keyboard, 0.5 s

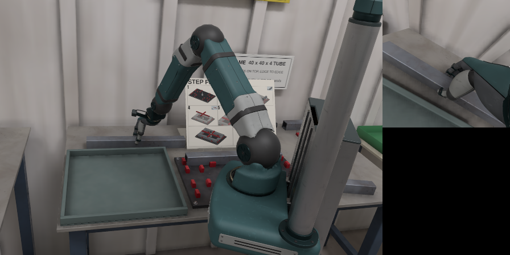R -145 720 1293, -26 96 -13, -23 8 97, 34, tips 17 31 124, 21 80 125, 4 81 125. Base. Camera 1606, 5 44 90, 99 -11 0

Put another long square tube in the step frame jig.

> a1 f5 z5 thumb -4 -32 12 index 0 20 3 middle -1 11 2
